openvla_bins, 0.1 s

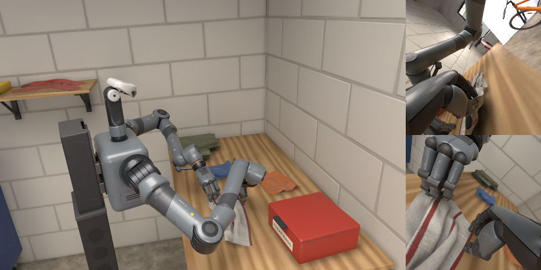R 170 285 1403, 5 91 42, -27 -39 88, 26, tips 17 25 124, 25 67 125, 6 69 125, -14 67 121. L 34 276 1385, 32 93 17, -35 -5 93, 0, tips 17 -45 121, 24 -57 124, 6 -57 125, -13 -51 121. Base. Camera 844, -6 -93 -37

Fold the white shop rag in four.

128 128 128 128 128 128 79 128 128 128 128 128 128 128 128 128 128 128 128 128 128 128 128 128 128 0 128 128 128 128 128 128 128 128 128 128 128 128 128 128 128
